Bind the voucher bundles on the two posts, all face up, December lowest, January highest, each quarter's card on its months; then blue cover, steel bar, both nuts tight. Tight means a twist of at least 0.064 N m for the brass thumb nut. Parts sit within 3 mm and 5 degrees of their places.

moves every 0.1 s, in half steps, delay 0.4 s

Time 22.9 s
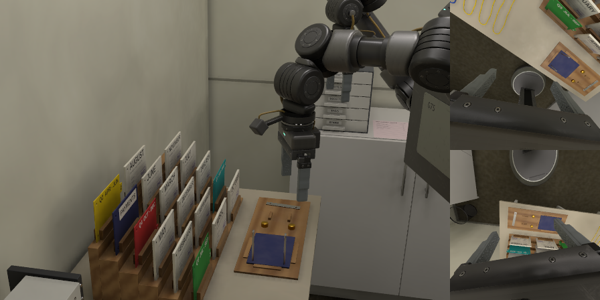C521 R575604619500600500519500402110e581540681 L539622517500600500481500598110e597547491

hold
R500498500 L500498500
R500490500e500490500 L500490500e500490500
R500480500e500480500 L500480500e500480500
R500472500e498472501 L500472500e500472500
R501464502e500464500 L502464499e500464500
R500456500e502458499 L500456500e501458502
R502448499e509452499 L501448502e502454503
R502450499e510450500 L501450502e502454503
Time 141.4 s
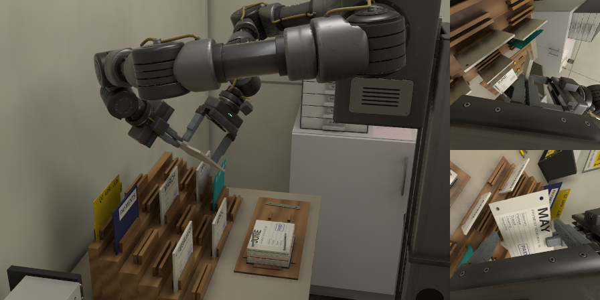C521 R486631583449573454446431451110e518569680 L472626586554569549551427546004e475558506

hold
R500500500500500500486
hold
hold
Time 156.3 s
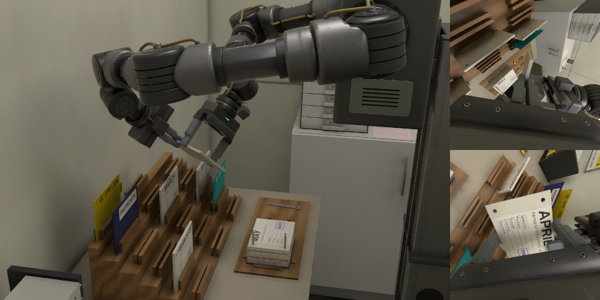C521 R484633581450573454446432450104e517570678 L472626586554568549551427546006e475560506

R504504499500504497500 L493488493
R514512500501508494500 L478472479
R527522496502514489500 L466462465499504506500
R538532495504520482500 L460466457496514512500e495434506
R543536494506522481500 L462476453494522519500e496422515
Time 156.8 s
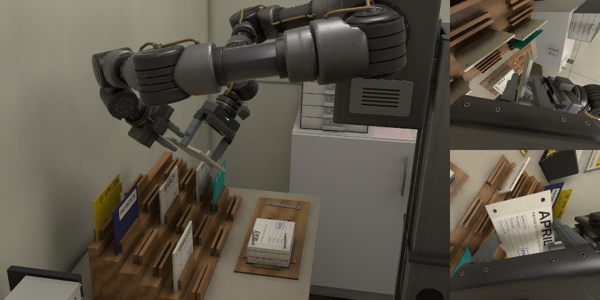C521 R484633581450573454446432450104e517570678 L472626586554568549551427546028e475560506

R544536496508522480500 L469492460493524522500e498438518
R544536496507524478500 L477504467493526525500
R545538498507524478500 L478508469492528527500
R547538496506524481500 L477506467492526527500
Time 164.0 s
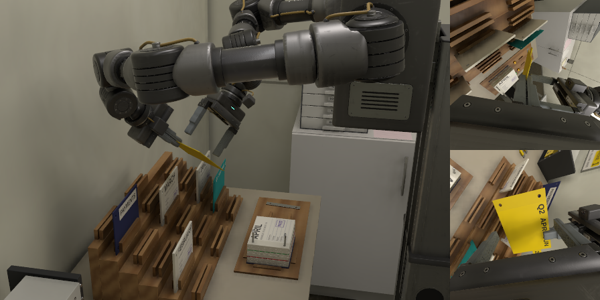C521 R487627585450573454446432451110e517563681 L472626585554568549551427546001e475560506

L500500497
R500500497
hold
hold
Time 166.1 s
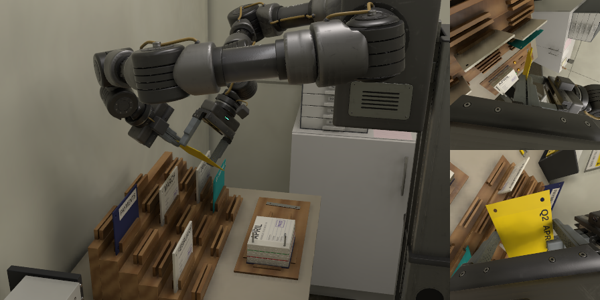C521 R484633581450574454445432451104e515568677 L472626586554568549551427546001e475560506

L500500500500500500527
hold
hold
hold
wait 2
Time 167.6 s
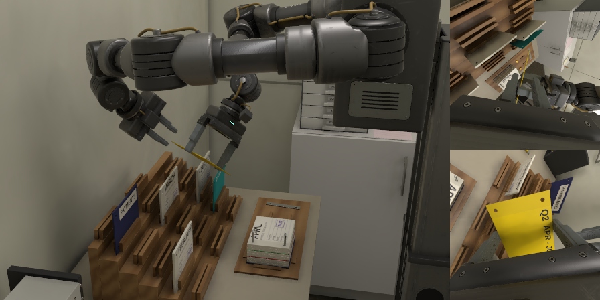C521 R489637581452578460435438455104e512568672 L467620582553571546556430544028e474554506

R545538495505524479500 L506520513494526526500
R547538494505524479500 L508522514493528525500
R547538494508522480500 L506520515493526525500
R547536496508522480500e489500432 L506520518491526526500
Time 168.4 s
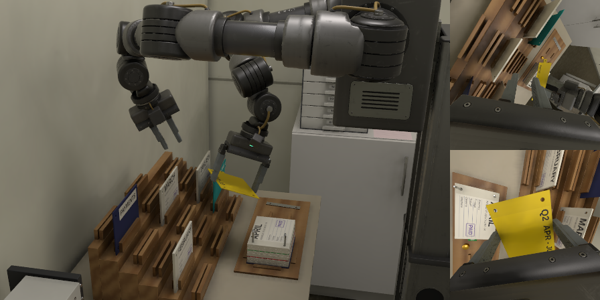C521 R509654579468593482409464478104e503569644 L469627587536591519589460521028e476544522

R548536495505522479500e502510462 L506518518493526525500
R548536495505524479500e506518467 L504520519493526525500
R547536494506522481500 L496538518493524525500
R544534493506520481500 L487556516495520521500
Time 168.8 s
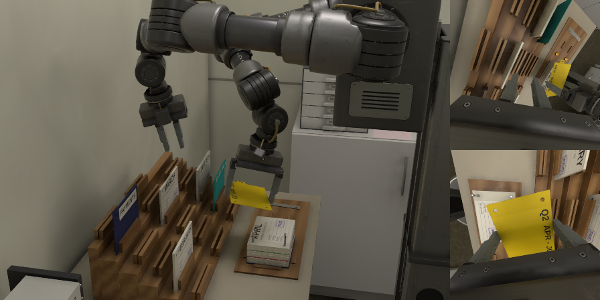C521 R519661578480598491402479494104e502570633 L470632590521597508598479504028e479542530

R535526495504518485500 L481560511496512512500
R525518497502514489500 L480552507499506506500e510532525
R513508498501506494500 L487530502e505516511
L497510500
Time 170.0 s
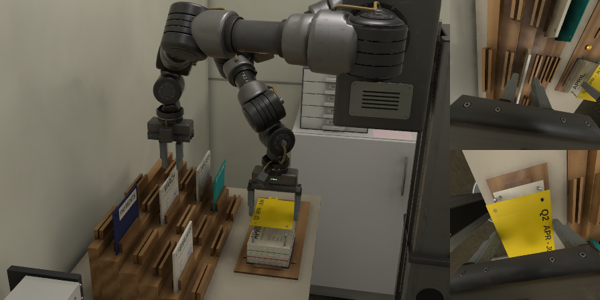C521 R533673576500600500402500517104e505579624 L466647595500600500598500482028e484548544

hold
R497502482 L501516502
R495504469499502498500 L500530503
R495506476 L500536500
R497506492500500500500 L499532498
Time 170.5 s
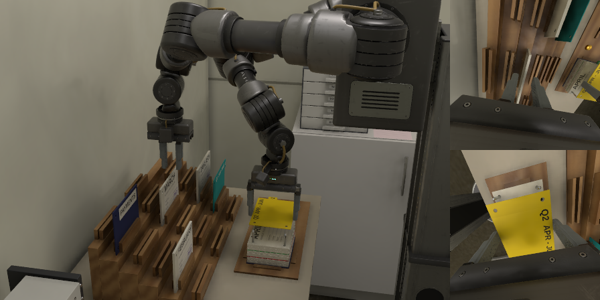C521 R533673577500600500402500517104e505579625 L466647595500600500598500482028e484548544

R500508500 L500520500
R501512502
R501524502
R502536499
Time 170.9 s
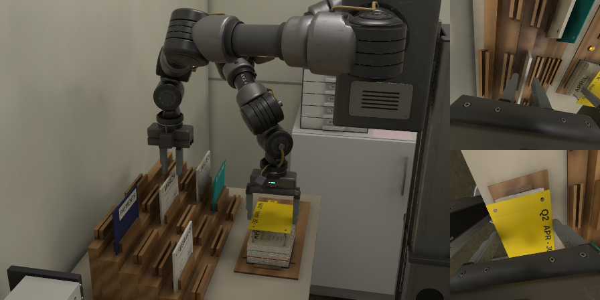C521 R532673573501600500402501518104e505579622 L466652595500600500598500482028e485552545

R500536500
R500528500
R500516500
hold
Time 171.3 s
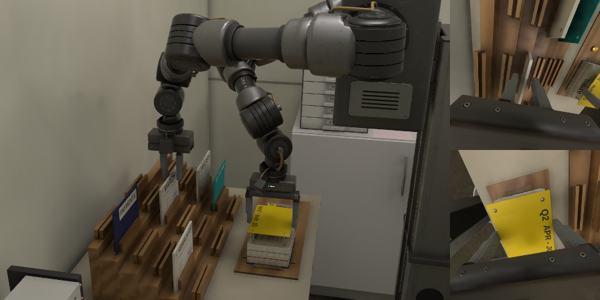C521 R532677573501600499402501518104e506581622 L466655595500600500598500482028e485554545

hold
R500500500500500500510 L500500500500500500472
hold
hold
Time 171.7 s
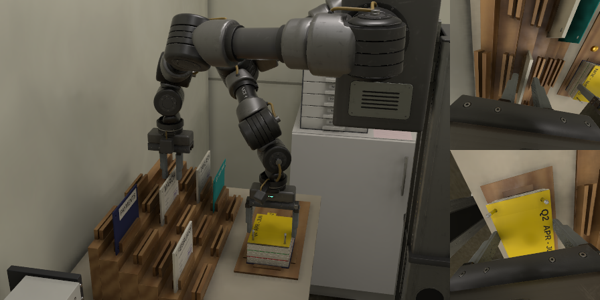C521 R532683573501600500402501518104e508586622 L466655595500600500598500482028e485554545

hold
hold
hold
hold
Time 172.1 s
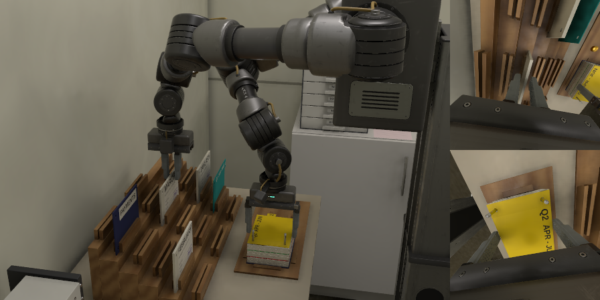C521 R532683573500600500402500518110e508586622 L466655595500600500598500482012e485554545

hold
hold
hold
R502500499
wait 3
R500476500 L500474500
R500450500 L500444500
R496426501500498503500 L500416500
R491416504499492506500 L502402499500498500500
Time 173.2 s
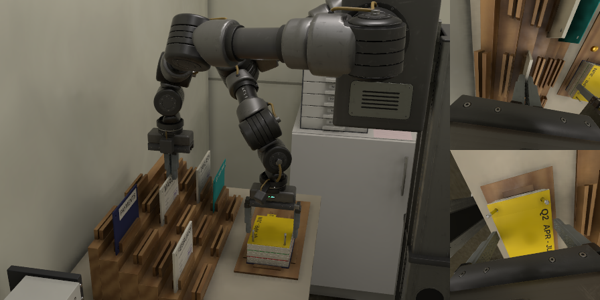C521 R532683572500600500402500518110e508586622 L466655595500600500598500482004e485554545

R476420512498484514500 L502392496500496497500
R466436517496478518500 L505400497500494493500
R459448519495476521500 L505432494502486486500
R459452522493476522500e489444520 L506468491505478479500
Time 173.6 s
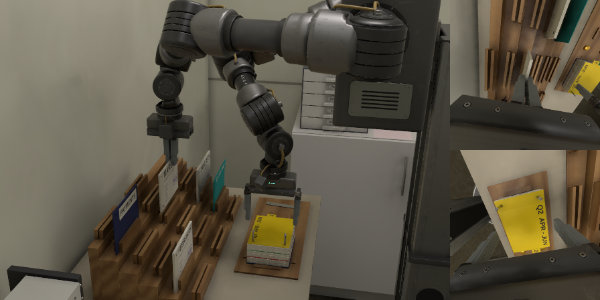C521 R532671573499600499401499517110e505580622 L466642595500600500598500483004e484547543

R458452520493474522500e488430518 L506492488506474474500
R458454517495474521500e489432523 L508502487508474473500
R461454518495476521500 L508504487507474475500
R461452518495476523500 L509504489507474475500
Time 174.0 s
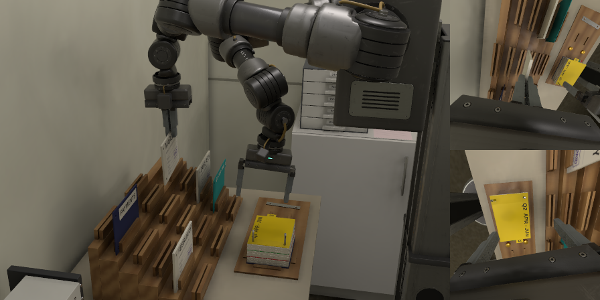C521 R524657576486599494401486501110e501567625 L467624594507600502599494490004e483534539

R462452519495476523500 L509504491507474475500
R461452521495476521500 L509504491507474475500
R459452519495476521500 L507502490507474475500
R461452518493474522500 L507502490508474473500
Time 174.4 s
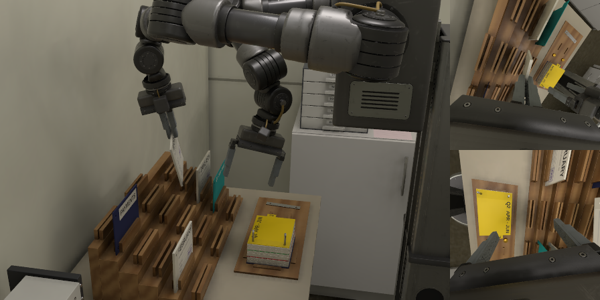C521 R516647580472595486406470484110e499554630 L469624592524597510596475509004e480538532

R461452518493474522500 L506502491508474473500
R462452519493476522500 L506502491507474475500
R464452518493476522500 L506502491507474475500
R463456514493474522500 L507500490507474475500
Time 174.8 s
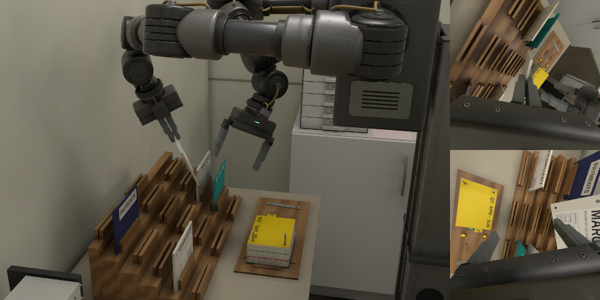C521 R507637584461589476417455469110e500547643 L470625590538590522587457525004e477544525

R455470505495476521500 L506500491507474475500
R446488497496478518500 L504502492507476475500
R452510488496486512500e532556538 L503502490507480478500
R466524483497494507500e514548510 L503500493504484485500
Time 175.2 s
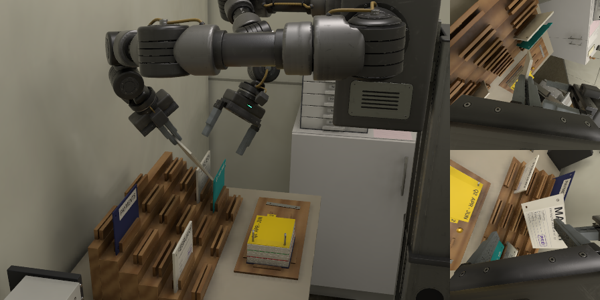C521 R499627588453580464432441457110e506548665 L471625588549580535571440538004e475552517

R485518486e504530499 L502500496503492493500
R495508493e501512502
R502500499
hold
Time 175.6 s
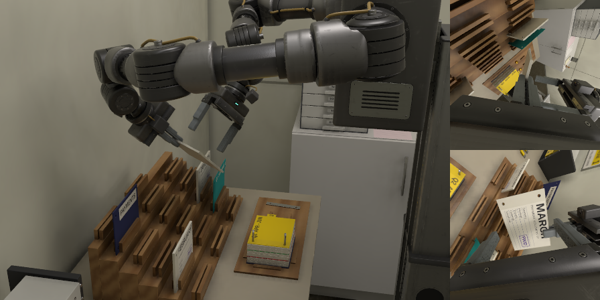C521 R489626587450574455445433451110e515559680 L472626586554570547553428545004e475560508

hold
R493514490500498500500
R489526481
R487524482
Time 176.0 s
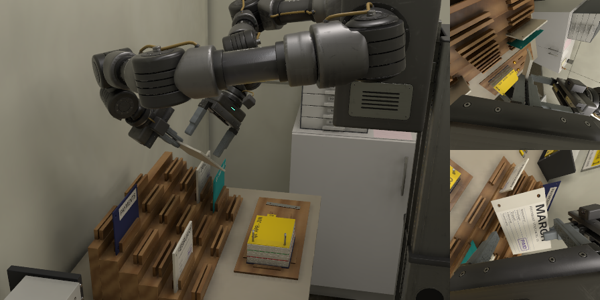C521 R488627585449573455445432451110e516562680 L473626586554568549550427546004e475561506

R489516488 L500498500
R493510493
R497508495
R498504497
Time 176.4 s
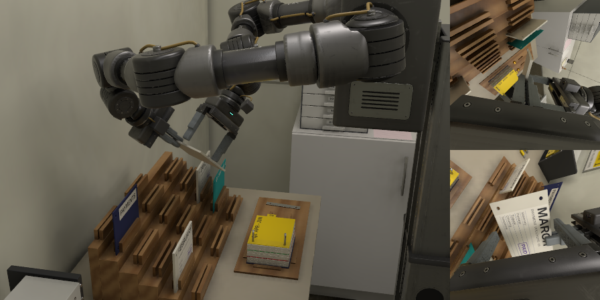C521 R486631583450573454446432451110e516565679 L472626586554568549551427546004e475561506

hold
hold
R500500500500500500486
hold
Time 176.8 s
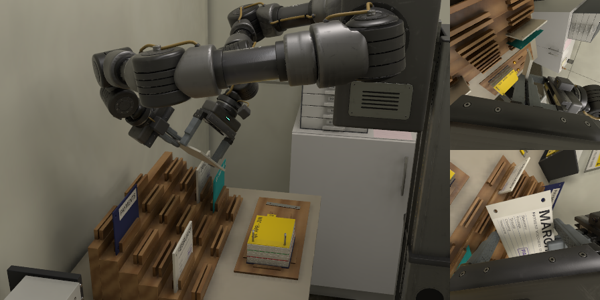C521 R484633582450573454446432451110e515568677 L472626586554568549551427546004e475561506

hold
hold
hold
hold
R501500502500500500490 L500500500500500500524
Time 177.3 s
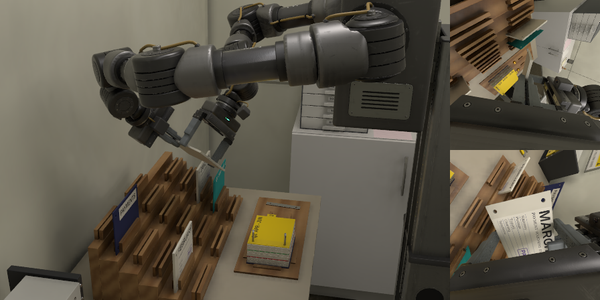C521 R484633581450573454446432451105e515568677 L472626586554568549551427546004e475561506

hold
hold
R502498499
hold
hold
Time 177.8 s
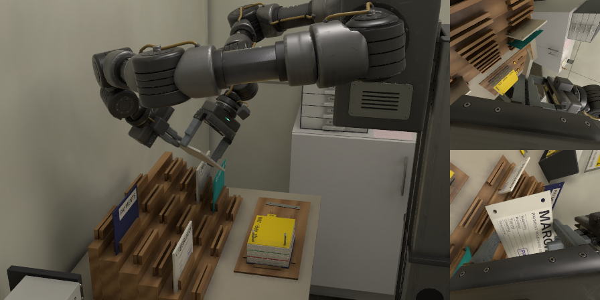C521 R484633581450573454446432451104e515568677 L472626586554568549551427546011e475561506

R504504499500502497500 L494490492
R513512498501508494500 L479472481
R527522496504514488500 L472468464499504506500
R538532495504518482500 L480480451496514512500e494452485
R543536494506522481500 L493500446494522519500e494450482
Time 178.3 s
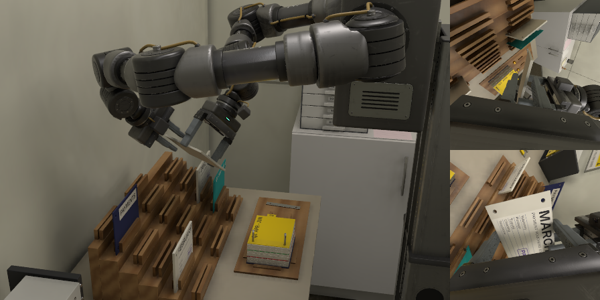C521 R484633581450573454446432451104e515568677 L472626586554568549551427546028e475561506

R545538495506524481500 L508518453493526522500e497464482
R547538496508524480500 L517532458493526525500e498480480
R545538498507524478500 L518536460494526526500
R544538496507524478500 L518534460493526525500
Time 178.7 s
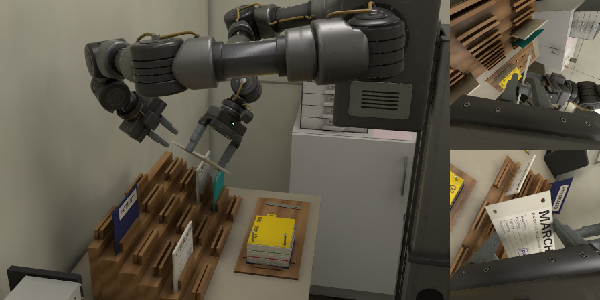C521 R489637581452578460436438455104e512568671 L468621579553571546556430544028e474555503

R545538495508524480500 L518534463493526525500
R545536495506524481500e484498426 L517534461491526526500
R547536496506524481500e485490430 L517534461491526526500
R547536496508524480500e488496435 L518532463493526525500
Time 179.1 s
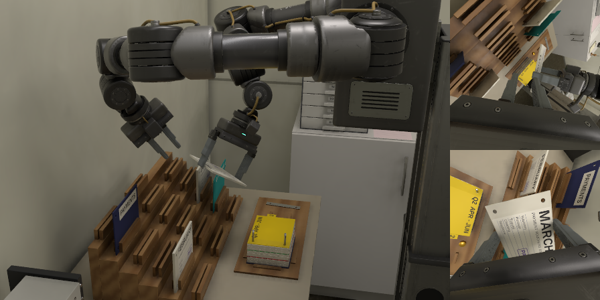C521 R499646580458586471421450465104e506567657 L471626570547582532575443535028e474549499

R547536496507524478500e497510448 L518534463493526525500
R548538495505522479500e500514456 L517534461493526525500
R547536494505522479500e499506454 L515532462493526525500
R548536495505524479500e501510460 L516534464491526526500
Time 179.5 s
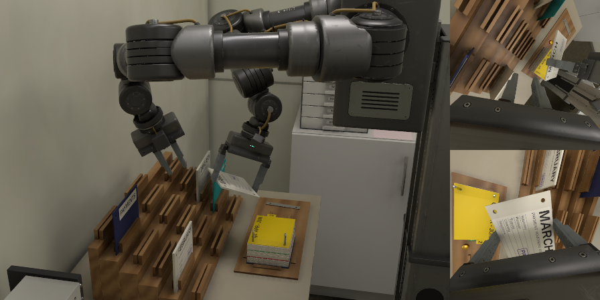C521 R509654579467593482409464479104e502567642 L474634561536591519589460522028e474548495

R547534494505524479500 L516534464491526526500
R547534494506522481500 L515542465493526525500e500526497
R545534495506522481500 L510558469493524522500
R541530495504520482500 L503568476496518515500
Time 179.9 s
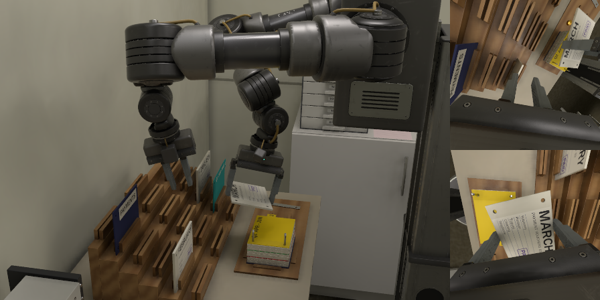C521 R519662578480598491402479494104e502569631 L478641553521597509598479505028e474548493

R529522496502516486500 L497564490499510508500
R519514499501508492500 L496544498
L498520501
hold
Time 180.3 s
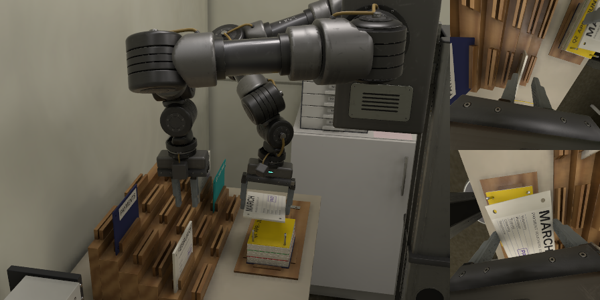C521 R529670577493600498401494510104e503576626 L481651546504600501599496487028e475553492

hold
hold
hold
R496502481 L498514501
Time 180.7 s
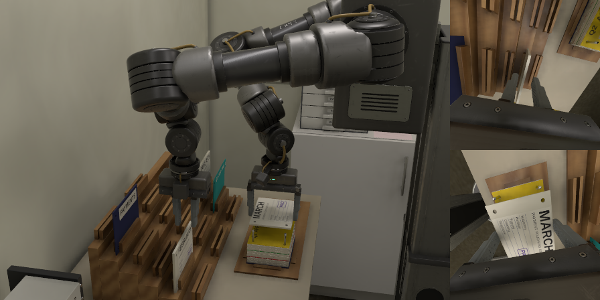C521 R533673577500600500402500518104e505579625 L480661544500600500598500483028e475560493

R493504466502502499500 L498530501
R496504473 L499536498
R497504490 L499532498
R499508498 L500518500
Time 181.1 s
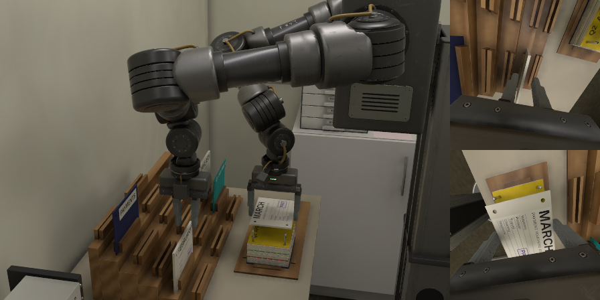C521 R533673577500600500402500517104e505579625 L480661544500600500598500483028e475560493

R500512503
R500522503
R501532502
R502534499
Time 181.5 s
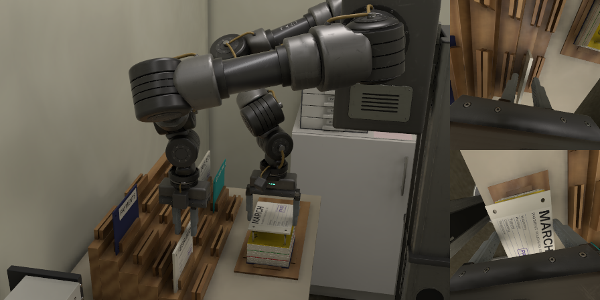C521 R532674572501600501402501518104e505580621 L480667544500600500598500483028e476565494

R500526500
R500514500
hold
hold
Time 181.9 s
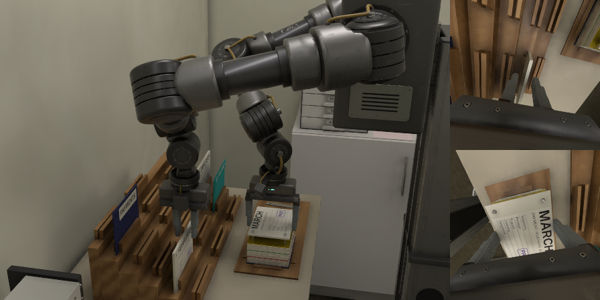C521 R532679572501600500402501518104e507584621 L480668545500600500598500483028e476565494

R501500502500500500510 L500500500498500501472
hold
L500500500500500500500
hold
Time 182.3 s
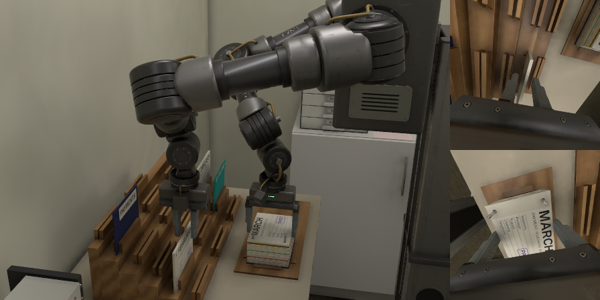C521 R532682572501600500402500518104e508586621 L480668544500600500598500483028e476565494

hold
hold
hold
hold
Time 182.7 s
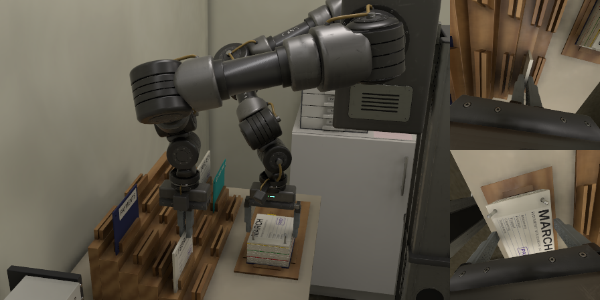C521 R532682572501600500402500518110e508586622 L480668544500600499598500483005e476565494

R500476500 L500472500
R499450498 L500444500
R494428502499496506500 L500418500
R489416505499490508500 L501400502e493424493
R476422512496484512500 L501392504500498497500e494416492
R466438517496478518500e480426507 L500398510501494494500
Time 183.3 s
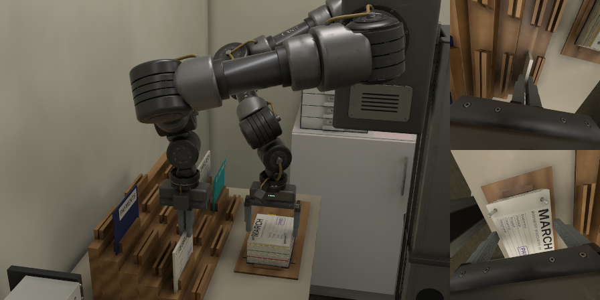C521 R532680572501600500402501518110e507585622 L480666544500600500598500483004e476564494

R458448520495476521500e483422507 L497424524502486486500
R459452519495476521500e486434518 L494454536505478477500
R461454521493476522500e491450529 L493476542506474474500
R458454520493474522500 L492484545507474475500
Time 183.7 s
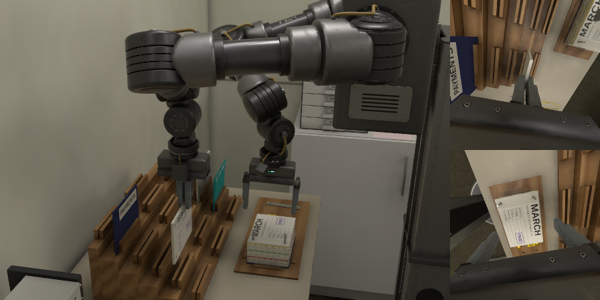C521 R529664573495600498401495512110e503573622 L480647545500600500599500483004e474549491

R459454519495474521500 L495490545507474475500
R462452519495476521500 L495490545507474475500
R462452519493476522500 L495488545507474475500
R461452518493476522500 L494488543507472475500
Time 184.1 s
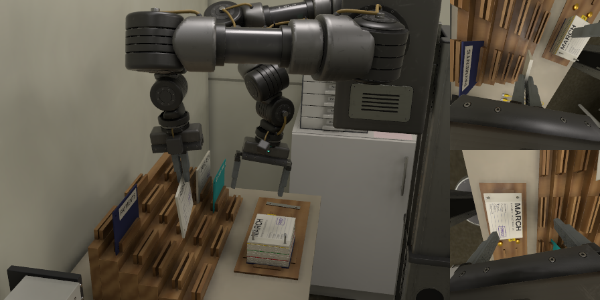C521 R521653578480598492402479495110e500558625 L479635551514599505599486497004e474543492

R459452519493476522500 L492490545508474477500
R461452521495474523500 L492488545507474475500
R462452519493474522500 L492488545507474475500
R462452519493476522500 L492488545507474475500
